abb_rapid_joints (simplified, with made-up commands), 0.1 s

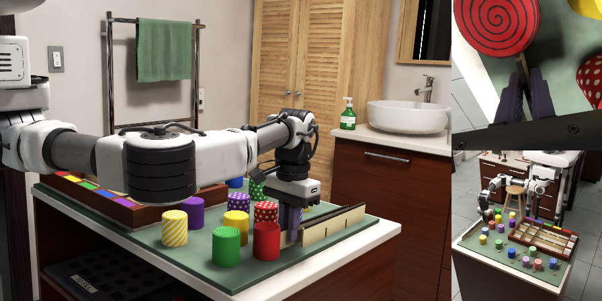R joints 86 91 -87 99 91 -92 16, 659 -310 41, 0 0 -100, 5 100 0, 11. Torso joints 621. Base. Camera -63 -834 405, 70 69 -22, 71 -71 3
MoveAbsJ [86.0,90.9,-87.5,98.9,91.3,-92.2,15.5], v10, fine, tool0;
g_MoveTo 11.0;
Set_torso [620.9];
Set_base [0.0,0.0,0.0];

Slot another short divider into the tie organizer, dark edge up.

g_MoveTo 0.4;
Set_base [-0.1,-0.2,0.0];
